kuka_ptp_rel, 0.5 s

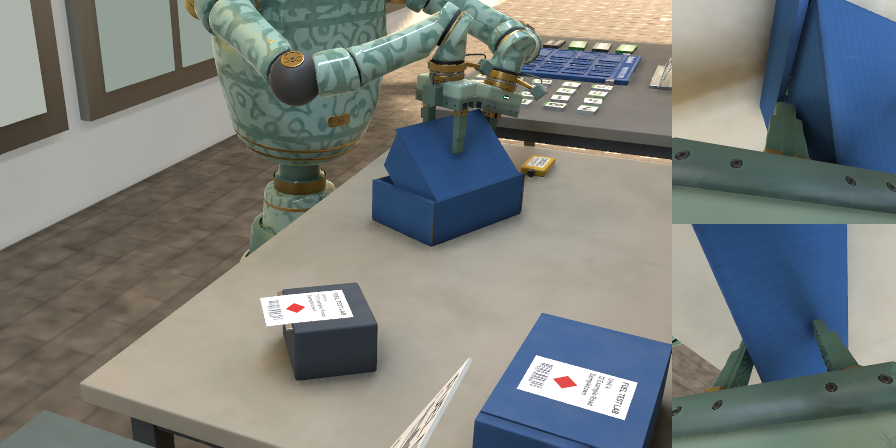R joints 73 8 -68 90 116 -135 34, 461 3 152, 0 0 -100, 100 0 0, 64. L joints 59 42 -60 110 107 -104 92, 442 137 110, 0 -31 -95, 0 -95 31, 0. Torso joints 328. Base. Camera 1435 -1024 589, -72 57 -40, 62 78 0

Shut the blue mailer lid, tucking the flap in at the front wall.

R: PTP_REL {A1 -1.84, A2 0.36, A3 -0.77, A4 1.44, A5 -2.02, A6 0.94, A7 0.11}
R: GRIP(60.3)
L: PTP_REL {A1 4.27, A2 8.41, A3 -1.39, A4 4.46, A5 6.67, A6 -5.57, A7 1.40}
